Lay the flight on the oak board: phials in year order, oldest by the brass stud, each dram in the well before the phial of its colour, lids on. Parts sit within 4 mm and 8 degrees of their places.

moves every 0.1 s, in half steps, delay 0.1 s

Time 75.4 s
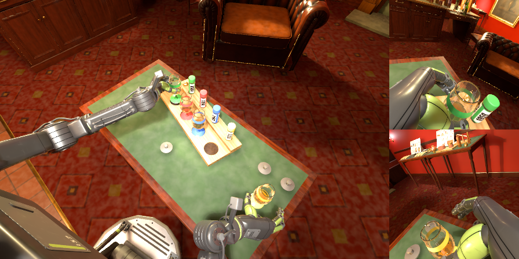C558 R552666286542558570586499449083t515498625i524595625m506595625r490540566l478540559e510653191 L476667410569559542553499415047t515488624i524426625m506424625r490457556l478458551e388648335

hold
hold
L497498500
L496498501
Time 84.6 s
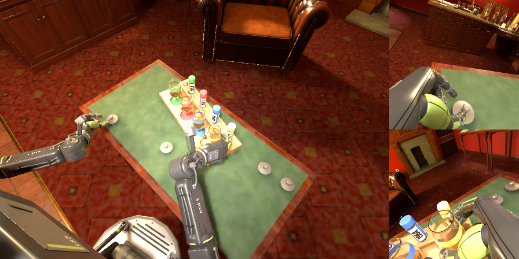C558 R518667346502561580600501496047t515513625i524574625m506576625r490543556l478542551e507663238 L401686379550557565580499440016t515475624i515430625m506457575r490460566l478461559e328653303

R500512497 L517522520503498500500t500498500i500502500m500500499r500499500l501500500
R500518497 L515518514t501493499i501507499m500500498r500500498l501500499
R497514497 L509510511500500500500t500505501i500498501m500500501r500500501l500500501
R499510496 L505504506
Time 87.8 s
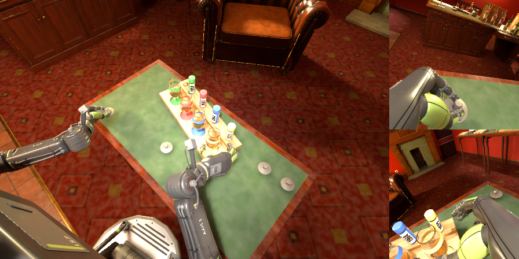C558 R518659331503561579600500497073t515503625i524590625m506591625r490540566l479539559e510662227 L405678384549557566580500440004t515468624i516442626m507456564r490459558l479459552e333654307

Lr500499499
Rm500499500
Rt501497500i498505501m500487497
Rt501491500i495510500m499465482
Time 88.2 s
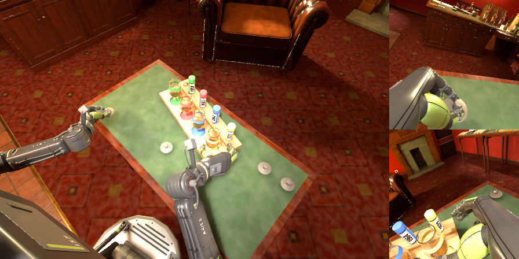C558 R518659331503561579600500497073t515503625i524591625m506590625r490540566l479539559e510661227 L405678384549557566580500440004t515468624i516442626m507455564r490458557l478459552e333654307

Rt500487499i494512499m500459463
Rt500488498i494510498m501469454
Ri496505498
hold
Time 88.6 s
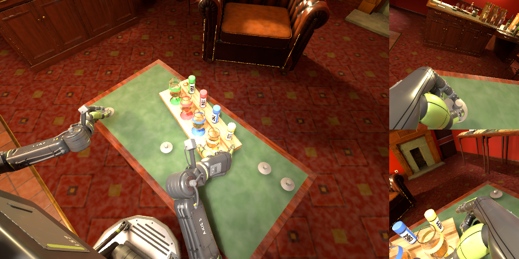C558 R518659331503561579600500497071t515489623i517605624m506545582r490540566l479539559e510661227 L405678384549557566580499440004t515468624i516442626m507455564r490458557l478459552e333654307

Rt500499500m500499496
hold
hold
hold
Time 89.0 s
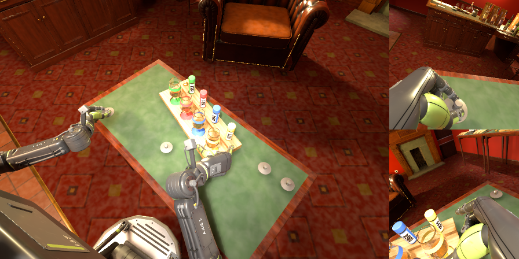C558 R518659331503561579600500497070t515487623i515601625m506544574r490540566l479539559e510661227 L405678384549557566580499440004t515468624i516442626m507455564r490458557l478459552e333654307

R508500493t500512501i500489500 L506488500
R516504488502502499500t500514501 L514476504500502500500
R530510482502508499500t500513501i500490500 L528460507500506500500
R544514475500512500500t500512500i500490500 L539444511500508500500e522498534
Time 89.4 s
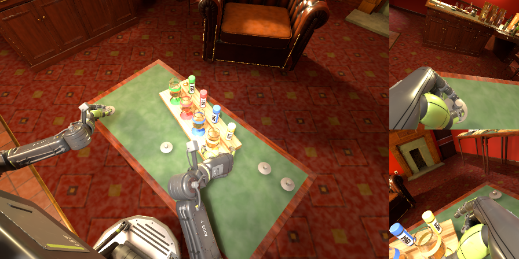C558 R520659330504560580600500495053t515499624i515591626m506544574r490540566l479539559e511661225 L407675385550557565579499439004t515468624i516442626m507455564r490458557l478459552e334654308

R559520467500516500500t500513500i500488500 L550426517500510500500e532496546
R572524461502520499500t500512500i500489500 L560416522500514500500e545496551
R578526458502520499500t500511500i500490500 L569418524500514500500e557498553
R579528457502522499500t500508500i500495500 L576426526502514499500e569496554
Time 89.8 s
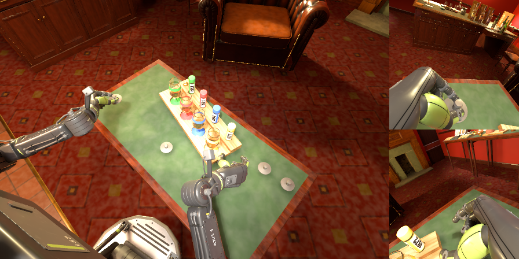C558 R534664323514560579598499483033t515513624i515579626m506544574r490540566l479539559e513660219 L419660389555557560574499433004t515468624i516442626m507455564r490458557l478459552e341654317

R579528457502522499500t500502500i500496500 L585440530500514500500r500499500e577494552
R581526456502522499500t500502500 L590454533500514500500t501490497i501510497m500500499e583492546
R579526457502522499500i500496499 L594472534500514500500t501491497i501509497r500499499e581492538
R578526458502522499500t500508499i500491498m500500498r500500498l500500499 L600488535499514498500t502489497i502510496l500499499e582490532
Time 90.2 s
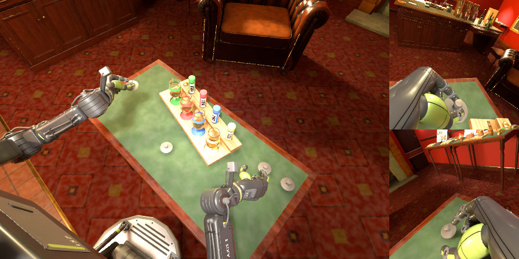C558 R553670314527559576594499467025t515518625i516574626m506543574r490540566l479539559e515658211 L438648396561557555567500425004t515468624i516443626m507455564r490457557l478459552e358653329

R578528458502522499500t500502500i499500500m500501500r500500501l501500500 L601494536500514497500t502488497i502512496e582486527
R579526460502522499500m500500501r500500501 L600498535502514499500t502486496i502513495e581482522
R572526464502520499500m500500501r500500501l500500501 L596500533500514500500t502484495i503515495e575478519
R564526470502518499500 L587502533500512500500t502483494i503517493e570476516
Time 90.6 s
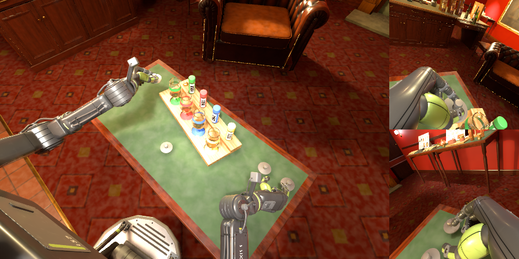C558 R571677306539558571588499452022t515521624i515572625m506544574r490540566l479539559e516656208 L461648404566557548559500419003t515467624i516443625m507455563r490457556l478458551e376650335

R552524481500514500500t500499500 L572506527502510499500e560480511
R539520493500510500500 L554512519502508499500e544486504
R521514500499506498500 L529516512i503516494
R508508503499504498500 L510516505
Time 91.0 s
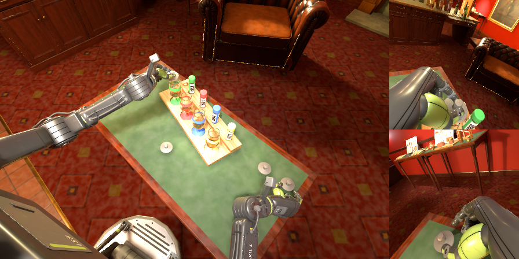C558 R582682302546557568583499444023t515521624i515573625m506544574r490540566l478539560e516656210 L476649409570557543553500415003t515467624i516443625m507455563r490457556l478458551e388645337

R503502503 L500512500499500498500t501486496i502514495
Lt501492498i501509497
R497496500 Lt501493498i501508497
hold
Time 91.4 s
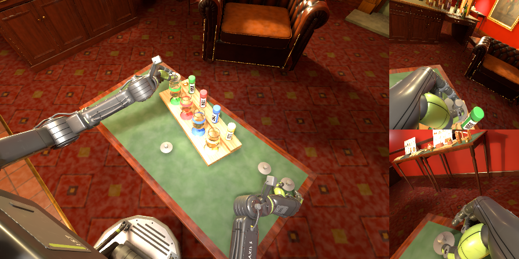C558 R583683303547557567582499443023t515520624i515573625m506544574r490540566l478539560e516657212 L477652410570557543553499415003t515467624i516443626m507455563r490457556l478458551e390645337

Li501508498l500500501
hold
R496496501 L494498500
L493498501
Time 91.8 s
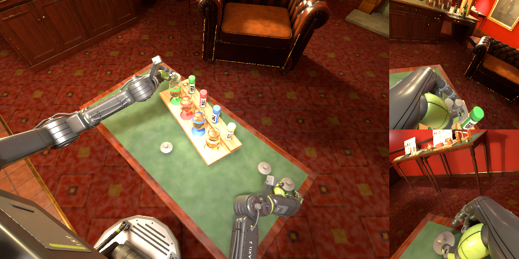C558 R583683303547558567582499443023t515520624i515573625m506544574r490540566l478539560e516657212 L477652410570557543553499415004t515467624i516442626m507455563r490457556l478458551e390645337

R496496501
L497496500
hold
hold
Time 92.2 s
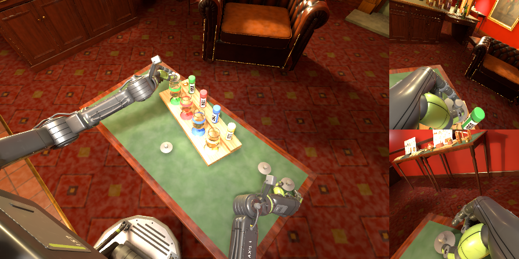C558 R583683303547558567582499443023t515520624i515573625m506544574r490540566l478539560e516657212 L476652410570557543553499415004t515467624i516442626m507455563r490457556l478458551e389646337

R500504503t500503500i500497500 L499500498503500500500
R505512509t501508499i501492499m500500499r500500498l501500499 L499504498
R512520516t500503500i500497500m499500500r500500499 L497506497503500500500
R514522522t501509498i501491498m500500499r500500499l500500498 L496506498504500502500
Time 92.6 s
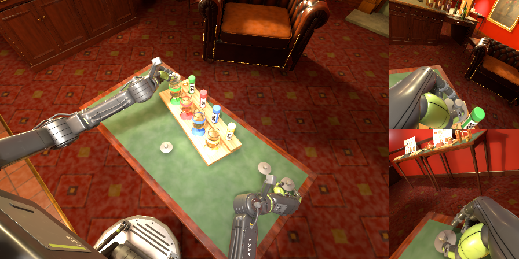C558 R584685305547558567582499444016t515525624i515568625m506543574r490540565l479539559e516657214 L477652410570557544553500415004t515467624i516442626m507455563r490457556l478458551e390646337

R513520521t500502500i500498500m500500501r500500501l500500501 L497510500
R510516518t500508498i501492498m500500498r500500499l500500499e506500524 L497516500
R506510510t499496501i499504501m500500501r500500501l500500501 L496514498
R502504506 L496510498
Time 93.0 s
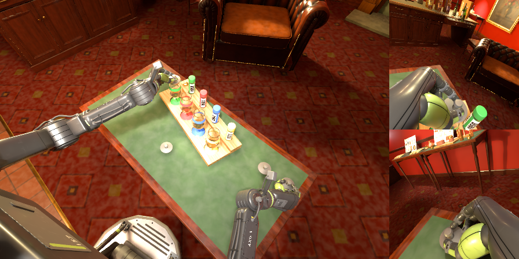C558 R587690309547557567582499443008t516531623i516563624m506543573r490540565l479539559e516658220 L477655410569557545553502415004t515467624i516442626m507455563r490457556l478458551e389647336

R498502501
hold
hold
Rt500506500i500495500 L499498498t501494499i501506498
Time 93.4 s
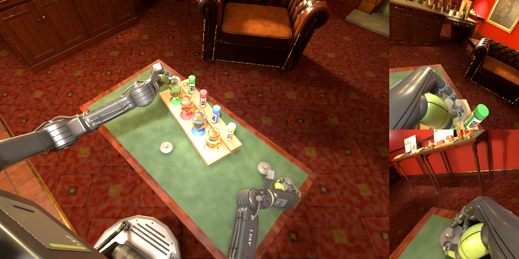C558 R587691310547558567582499443016t515525624i515568625m506543574r490540566l478539560e516658221 L476656410569557545553502415004t515467624i516442626m507455563r490457556l478458551e389648335

Rt500505500 Lt500498499i500502499
Rt500505500i500495500 Lt500501500i500499500
Rt500504500i500495500 Lt500503500i500497500
Rt500504500i500495500 Lt500505500i499495500
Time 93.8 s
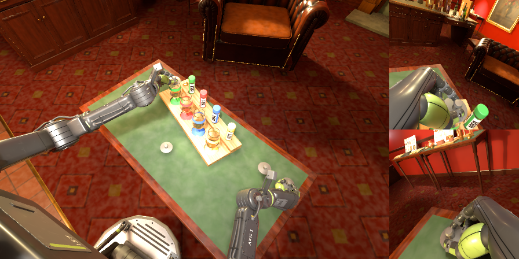C558 R587691310547558567582499443008t515530624i515563625m506543574r490540566l478539560e516658221 L477657410569557545553502415006t515469624i516441626m507455563r490457556l478458551e389648335

Rt500504500i501495500 Lt500509500i499489499m500500502r500502503l501502503
Rt500504500i501494500 Lt500505500i499491499m500501507r500503504l500501503
Rt501504499i501495499 Lt500502500i500495500m500501505r500502506l501502505
Rt501510497i502489496m500500497r500500498l501500498 Lt500499500m500502505l500500503
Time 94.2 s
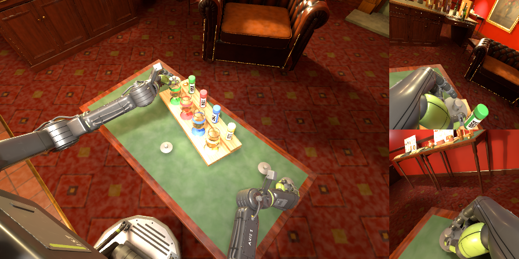C558 R587691310547558567582499443004t515533625i516559626m506543574r490540566l478539560e516658221 L477656410569557545553502415017t515476624i515431625m507456567r490459559l478459554e389648335

Rt502516494i503484493r500500497 Li500501500m500501504l500500503
R497496500t502517493m500500497l501500497 L496498498r500500502l500500502
R497490500t501518494i502483494m500500497r500500497 L492494497r500500502
R497480500m500500497r500500497l501500497 L489488494m499499502r500500502
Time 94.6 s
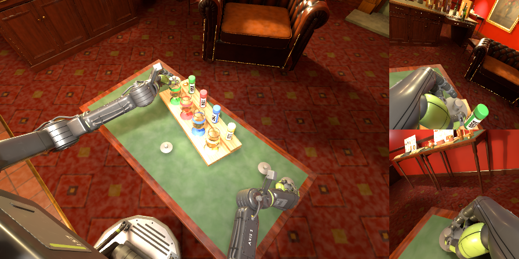C558 R587691310547558567582499443002t515534624i517558625m506543571r490540563l479539557e516658221 L476656410569557545553502415015t515475624i515431625m507458572r490460563l478460558e389648335

R499466498t502517495m500500497r500500497 L479478489r500500502l501500501
R499456498i503483493m500500497r500500497l500500498 L473470484r500500502
R499448498m500500497r500500497l500500498 L469468482m500499501l501501501
R499450498 L471470483e474496507
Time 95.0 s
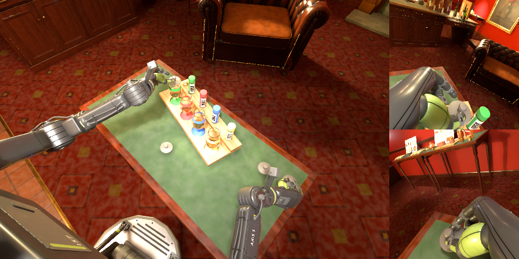C558 R587684310547558567582499443002t514534624i516558626m506544567r491540560l479539554e517657220 L472652407569557545553502415016t515475624i515431625m506457573r490460566l479460559e386648335

R498462501t504518494m500500497r500501498l500501498 L477478486
R498476501 L486484491m500500501
hold
R499494498502500499500m500501498r499501499l500501499 L497496500
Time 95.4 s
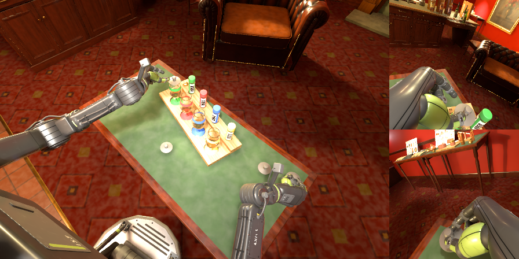C558 R587677310547558567582499443002t515534624i516558625m506544564r491541557l479540552e519656220 L468648405569557545553502415016t515475624i515431625m506456574r490460566l479461559e381648336

hold
hold
R493488501r500501499l500501499e507494499 L496500493t500505500i500495500
R484476506500496500500 L494506484502502499500
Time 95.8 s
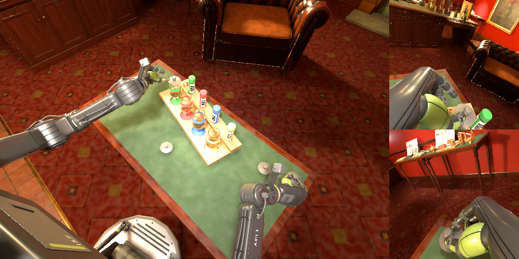C558 R587677310547557567582499443002t515534624i516558625m507545563r490541557l478541551e519656219 L468648405569557545553502415016t515475624i515431625m506457574r490460566l479461559e381648336

R471458512500492500500 L491514471500504500500
R459444517501488502500 L489522457499506498500i500499500
R450426525500484500500 L485530444499508498500
R440416532500480500500e518486508 L483536432500508500500e462526472
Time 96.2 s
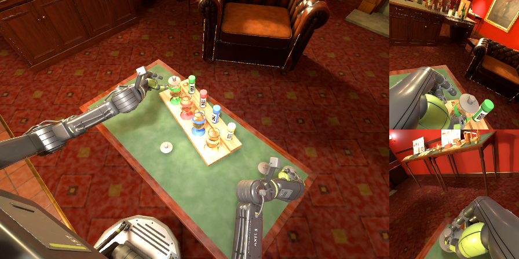C558 R580667313542557571586499449002t515534624i516558625m507545563r490542556l478542551e520655219 L467652397571556542550501413023t515480624i515427625m506456574r490460566l479461559e378651333

R431420534500480500500e516486515 L483540427500510500500e458524470
R425428539500480500500e510492526 L484542424500510500500e457524466
R416440544501478502500e502500536 L481544421499510498500
R411456547501478502500e495506539 L481544421497510500500
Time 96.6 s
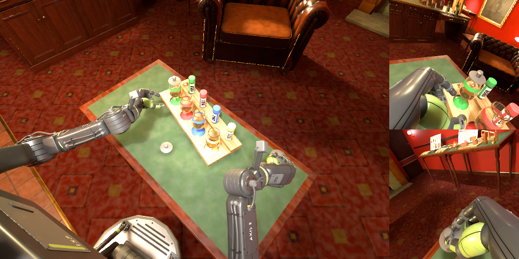C558 R565651321531557576593499463002t515534624i516558625m507545563r490542556l478542551e523652222 L464661381574556537544501410023t515480624i515427625m506456574r490460566l479461559e369657326

R405474549500478500500e486510542 L482544422498512501500
R400488550500480500500e480514544 L482542422500512500500
R400496550500480500500e476516545 L482544422500510500500
R403496550501480502500e473514545 L484542424500510500500
